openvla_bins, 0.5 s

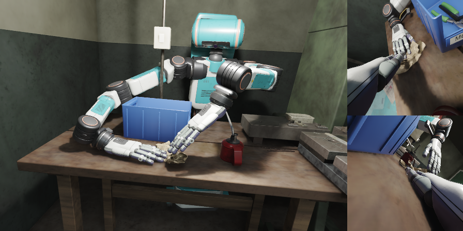R -105 178 673, 40 90 19, 90 -34 -28, 26, tips 55 104 74, 27 141 92, 5 150 97, -17 141 93, -39 120 81. L 92 95 608, 18 94 28, 97 -21 10, 26, tips 55 -104 74, 27 -140 92, 4 -150 97, -17 -142 92, -40 -121 81. Camera 1036, 5 -95 -29

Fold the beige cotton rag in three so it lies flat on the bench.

128 128 128 128 128 128 32 128 128 128 128 127 128 128 128 128 128 128 128 128 128 128 133 148 131 128 128 128 72 128 128 128 128 128 128 128 128 128 128 128 128 128 128 128
